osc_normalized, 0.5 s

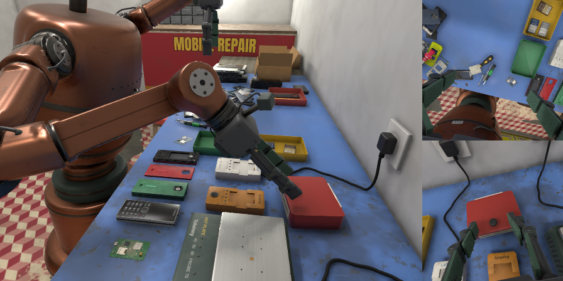R 723 -416 78, 70 8 -71, 11 -99 0, 64. L 510 -21 260, 0 0 -100, 0 -100 0, 138. Camera 633 -907 409, -12 88 -46, 99 14 0

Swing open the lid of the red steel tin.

[0.053, 0.007, -0.056, 0.000, 0.000, 0.000, 0.57, 0.000, 0.000, 0.000, 0.000, 0.000, 0.000, -1.00]
